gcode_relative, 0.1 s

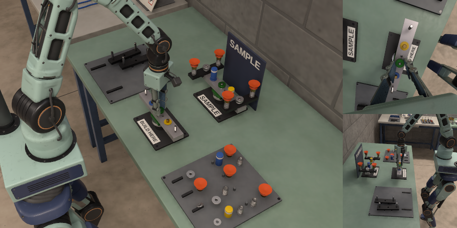R 417 76 961, 0 1 -100, -82 -58 0, 29. Base. Camera 32 -833 1935, 30 63 -72, 90 -43 0

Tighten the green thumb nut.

G91 G1 X0.0 Y0.0 Z0.0 A0.1 B0.0 C-11.2 S17.9
